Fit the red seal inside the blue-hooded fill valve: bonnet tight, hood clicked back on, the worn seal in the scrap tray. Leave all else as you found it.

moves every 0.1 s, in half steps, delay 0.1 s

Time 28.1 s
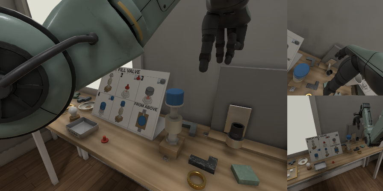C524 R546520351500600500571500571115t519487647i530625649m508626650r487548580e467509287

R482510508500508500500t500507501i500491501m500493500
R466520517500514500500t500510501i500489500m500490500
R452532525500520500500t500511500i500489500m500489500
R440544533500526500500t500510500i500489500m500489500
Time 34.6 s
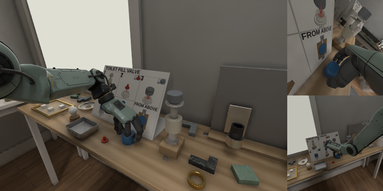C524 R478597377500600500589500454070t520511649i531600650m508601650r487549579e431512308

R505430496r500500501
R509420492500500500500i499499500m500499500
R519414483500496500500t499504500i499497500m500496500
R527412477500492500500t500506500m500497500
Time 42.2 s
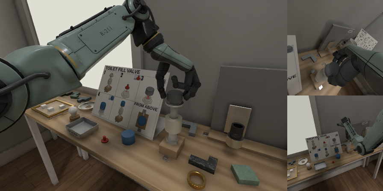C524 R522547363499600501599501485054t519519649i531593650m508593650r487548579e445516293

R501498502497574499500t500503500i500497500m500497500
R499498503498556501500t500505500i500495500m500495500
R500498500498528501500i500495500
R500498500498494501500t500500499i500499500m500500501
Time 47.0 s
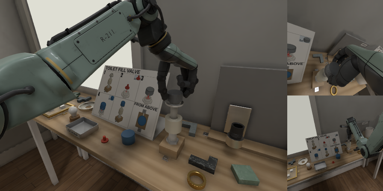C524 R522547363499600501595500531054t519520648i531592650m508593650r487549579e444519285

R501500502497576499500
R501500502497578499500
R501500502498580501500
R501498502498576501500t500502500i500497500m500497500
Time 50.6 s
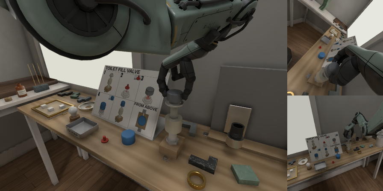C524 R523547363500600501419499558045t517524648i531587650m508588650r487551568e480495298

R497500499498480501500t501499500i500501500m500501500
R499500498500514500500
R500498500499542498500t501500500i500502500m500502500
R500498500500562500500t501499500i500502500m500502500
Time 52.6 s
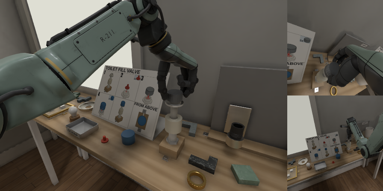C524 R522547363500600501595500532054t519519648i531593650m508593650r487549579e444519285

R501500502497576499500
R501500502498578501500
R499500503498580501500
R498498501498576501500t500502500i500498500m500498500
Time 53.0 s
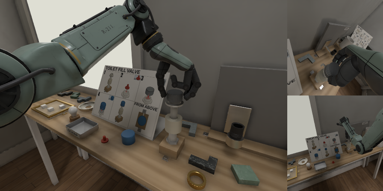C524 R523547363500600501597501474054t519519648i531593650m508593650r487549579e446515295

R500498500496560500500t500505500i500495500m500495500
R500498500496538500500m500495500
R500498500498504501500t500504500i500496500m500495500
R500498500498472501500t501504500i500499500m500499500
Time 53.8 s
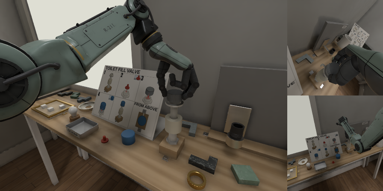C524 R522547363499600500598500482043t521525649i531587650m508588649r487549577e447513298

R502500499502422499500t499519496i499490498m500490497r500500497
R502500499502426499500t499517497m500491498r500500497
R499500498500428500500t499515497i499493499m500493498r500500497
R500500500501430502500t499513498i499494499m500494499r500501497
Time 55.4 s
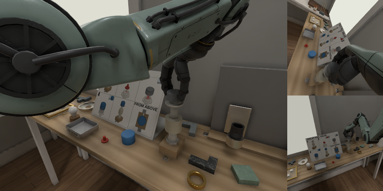C524 R522547363501600500452500587045t519524649i531587650m509588650r487552568e470506290

R500502500501424502500
R500500500498434501500t500504500i500498500m500498500
R500500500498450501500t501500500i500501500m500499500
Rt500499500m500501500
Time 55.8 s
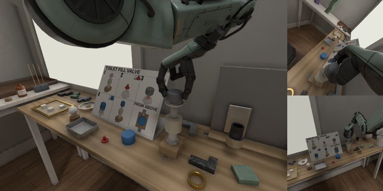C524 R523547363501600500414500552045t519524649i531587650m509588650r487552568e481492300

R500500500498508501500i500501500
R499500498498538501500t499499500i500501500m500502500
R499500498500560500500i500502500
R499498498502570499500t500496500i500505500m500504500
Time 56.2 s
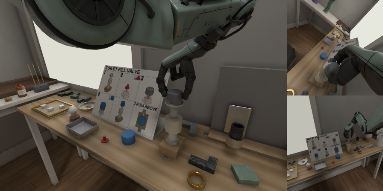C524 R523547363500600499422500562049t519522649i531589650m509590650r487552568e481493300

R500500500502578499500m500503500
R500500500500584500500i500502500r500499503
R498500501500584500500t500499500r500498506
R498500501502582499500t501500500r500499506
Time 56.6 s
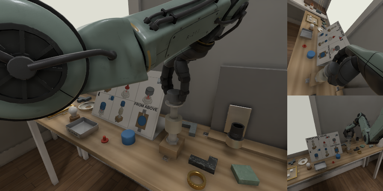C524 R523546363500600499471501596056t519519649i531593650m509593650r487552569e469507290

R498500501502578499500t501501500i499500500r500499506
R500500500500576500500r500499506
R500502500499574498500r500498505
R500502500499572498500
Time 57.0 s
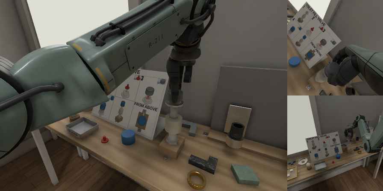C524 R523546363499600500530501595055t519519649i531593650m509593650r487550577e456516283

R498500501499570498500
R499498503499570498500
R499500503499570498500
R501500502499570498500
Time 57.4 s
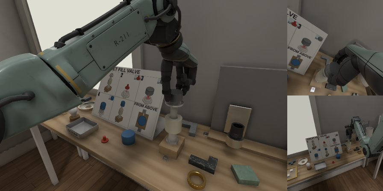C524 R522546363499600500575500566055t519519649i530593650m509593650r487549579e447519282

R500502500499570498500
R500500500499570498500r500500501
R499500503497572499500
R499500503497576499500
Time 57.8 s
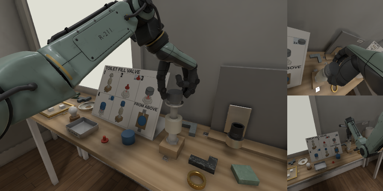C524 R523546363500600501598500519055t520519649i530593650m509593650r487549580e444519287

R501500502498578501500
R501500502498580501500
R501498502496578502500t500503500i500498500m500497500
R500498500496562500500t500506500i500495500m500494500
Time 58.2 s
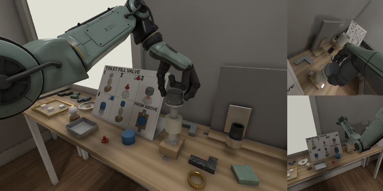C524 R523547363500600501592501461055t520519649i530593650m509593650r487549580e447513299

R498498501497542499500
R497498499498520501500t500500499i500495500m500496500
R500498500498506501500t501508498i500498499m499497498r500500499
Rt502517496i499494498m499493497r500500496
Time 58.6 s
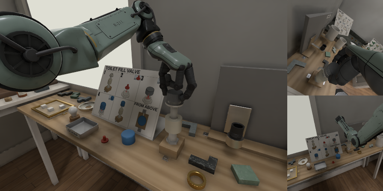C524 R522547363500600500578500438047t519522649i531589650m509588650r487549580e451507307

Rt502523495i499491498m499491497
R500498500500496500500t502523495i499490498r500500496
R502498499500484500500t502524495i499489498m500490497r500500497
R502498499500466500500t502523495r500500497
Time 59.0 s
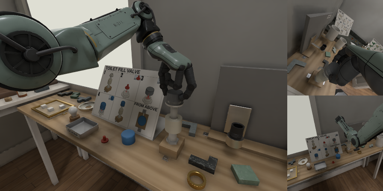C524 R522547363500600500580500440043t519525648i531588649m507587649r487549576e451507307

R501498497500442500500t502521496r500500497
R502498499500424500500t502520496i499490499m500491498r500501497
R502498499502420499500t501518497i499491499m500492498r500501497
R500498500502422499500t501517497i499492499m500493499r500501497
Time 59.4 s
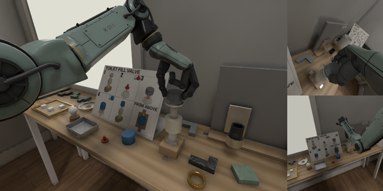C524 R522547363500600499598500482043t519525648i531588650m508586649r487549572e447513298

R500500500502424499500t501515498i499493499m501495499r500501497
R500500500501426502500t500513498i499494499
R500500500501428502500t500511498i499495499m500496499r500501498
R500500500502430499500t500510498i499496499m500496499r500501499
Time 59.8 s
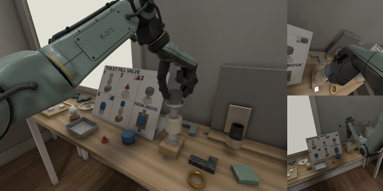C524 R523547363500600499592501538044t519524649i531588650m508587650r487550568e445518287

R500500500502432499500t500508498m500497499
R500500500501432502500t500508499
R500500500501430502500t500511498i500494499m500496498
R500500500501430502500t500514498i499493499m500494498
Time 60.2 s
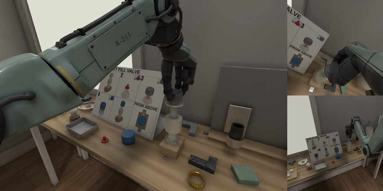C524 R523547363501600499561500579045t520524649i530589650m508587650r487551568e448519282

R500500500501430502500t500515497i499492499
R500500500501426502500t500516497m500493499
R500500500501422502500
R500500500499420503500t500515497
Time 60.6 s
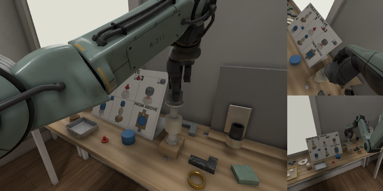C524 R523547363501600500511500599044t519525648i531588650m508587650r487551568e456516283

R498500501499418503500t500514497
R497500499499416503500t500513498m500494498
R499500498499416503500t500513498i499493499
R499500498499422503500t500512498
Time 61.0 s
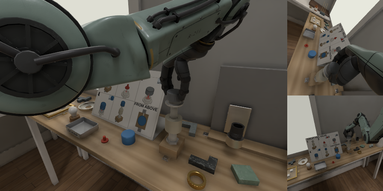C524 R523547363501600500450500587044t519525648i530588650m508587650r487551568e470506290

R499500498499426503500t500511498i499494499m501495499
R499500498498436501500t500505499i500497499m500498499
R497500499498452501500t501500500i501500500m500499500
R497500499498480501500t501499500i500501500m499500500
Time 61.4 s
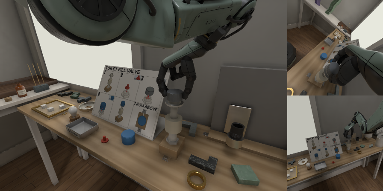C524 R523547363500600500414500551045t518524648i531588650m508587650r487551568e482492300

R499498498500512500500m500501500
R499498498500542500500t501500500i499502500m500502500
R500500500500562500500t500499500i500502500m500502500
R500500500500572500500t501497500i500504500m500504500
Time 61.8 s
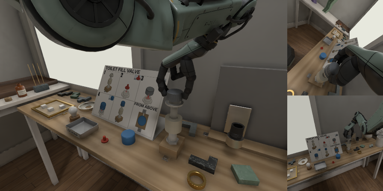C524 R523546363500600500423500563048t519522649i530590650m507589650r487551568e481493299

R500500500500578500500t500497500i500502500
R500500500500582500500r500500501
R498500501502584499500t500499500r500498506
R498500501501582497500m501500500r500499506
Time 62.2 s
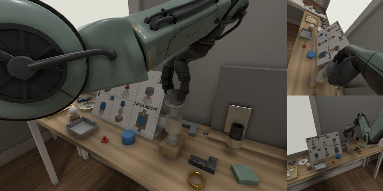C524 R523546363499600499472500596054t519520649i530593650m507593650r487551568e469507290

R500500500501580497500r500499506
R500500500500576500500r500499506
R498500501500574500500r500499506
R501500502499572498500r500499504
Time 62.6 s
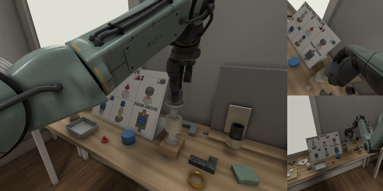C524 R523546363499600500531501595054t519519649i530593650m508593650r487549577e456516283

R501500502499570498500
R498498501499570498500
R498500501499570498500
R501500502499570498500
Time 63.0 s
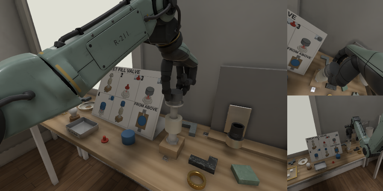C524 R522546363499600500576501565054t519519649i530593650m508593650r487549579e447519282

R501500502499568498500
R501500502497570499500
R501500502497574499500
R499500503497576499500
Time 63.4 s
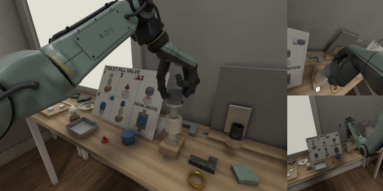C524 R523546363499600501599501517054t519519649i530593650m508593650r487549579e445518287

R499500503497578499500
R501498502497580499500
R501498502497576499500t500502500i500498500m500498500
R498498501498560501500t500505500i500495500m500495500
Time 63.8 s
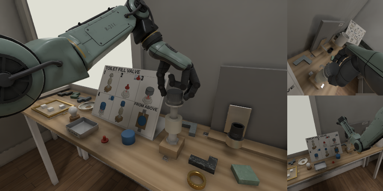C524 R523546363500600501591500459054t519519649i530593650m508593650r487548579e448512299

R498498501498534501500
R500498500498500501500t500505500i500496500m500496500
R500498500498468501500i500499500
R499500498498442501500t502516497i500493499m500494498r500500497
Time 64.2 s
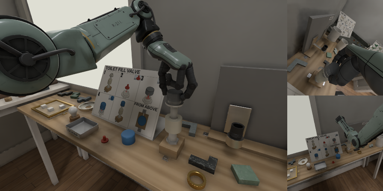C524 R522546363500600500584500446047t519523649i530588650m508588650r487548579e450508306

R501500497500424500500t502526493i499488497m499489496r500500496
R502500499500420500500t502525494
R502500499502422499500t501523495i499488498m500489497r500500497
R502498499502424499500t501520496m500490498r500500497
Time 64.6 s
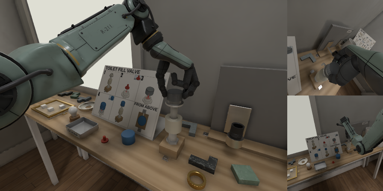C524 R522547363500600499600500498043t520525648i530588649m508587649r487549576e446515294

R500498500502426499500t500519496i499489498m500491498r500500497
R500500500500430500500t500518496i499490498m500492498r500501497
R500500500501430502500t500515497i499492499m500494498r500501497
R500500500503430501500t500513498i500493499r500501497
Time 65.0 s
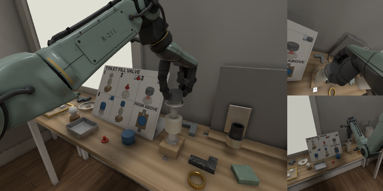C524 R522546363500600499586500551043t520525648i531588650m508587650r487549572e445519285

R500500500503430501500t500512498m500495499r500501497
R500500500501430502500
R500500500501430502500t500511498i499493499r500501498
R500500500501428502500i499494499r499502499
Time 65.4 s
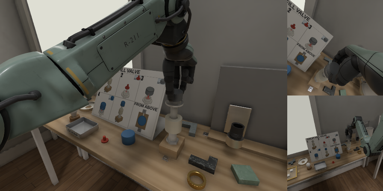C524 R523546363500600500549500587044t519524648i531588650m508587650r487550568e450518282

R500500500501426502500
R500500500501424502500m500495499
R499500498499422503500
R500500500498420501500
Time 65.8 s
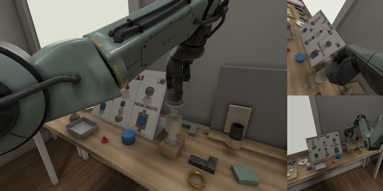C524 R523546363501600500494500600044t519524648i531588650m508587650r486552568e460513285

R500500500498418501500
R499500498501420502500
R500500500501422502500
R500498500498434501500
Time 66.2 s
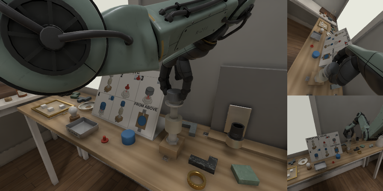C524 R523546363500600501437500578044t518524648i531588650m508587650r486552568e474502293

R500494500498452501500
R498494501500462500500
R499496498500464500500
R499498498498476501500
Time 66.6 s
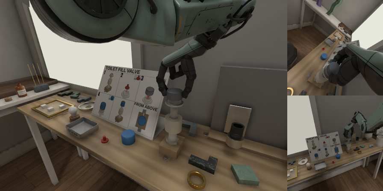C524 R522546363500600501413500549044t518524648i531588650m508587650r486552568e482491301

R500498500498490501500
hold
hold
R500496500499506498500
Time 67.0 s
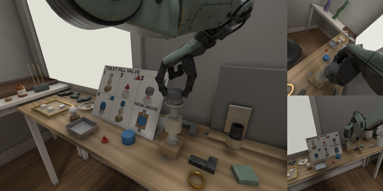C524 R522545363499600500409499542044t518524648i531588650m508587650r486552568e484487304

R500490500499510498500
R500482500500516500500
R500474500500524500500
R497470497500530500500
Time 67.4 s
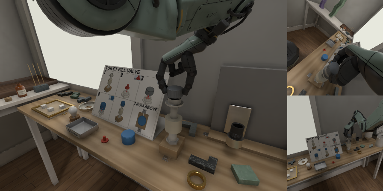C524 R523543363500600499414500551044t518524648i531588650m508587650r486552568e483489302

R489472496500530500500
R473486492502526499500
R454502485503520501500
R436522478501514502500
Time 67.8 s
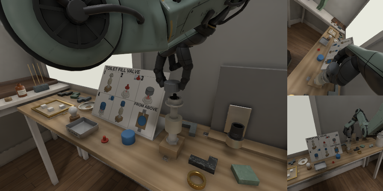C524 R519538362501600500426500568044t518524648i531588650m508587650r486552568e477497297

R425538474498510501500
R428554475498512501500
R438566479501514502500
R454580485501518502500
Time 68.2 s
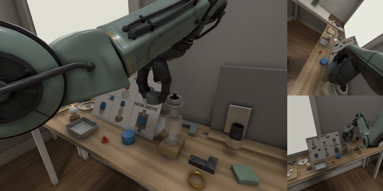C524 R503547356500600500434500575044t518524648i531588650m508587650r486552568e463511288

R467592488500524500500t502511499
R474596490500526500500
R474598490500526500500
R474598491500526500500
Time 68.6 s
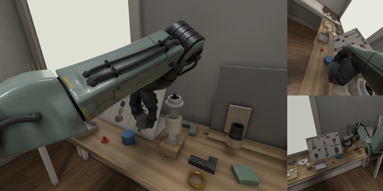C524 R496567354500600500448500586044t519524649i531588650m508587650r486552568e450519279

R476596491502528499500t501510498
R479594492502528499500
R484588494502526499500t501509498i499495499m500496498
R492574497501524497500
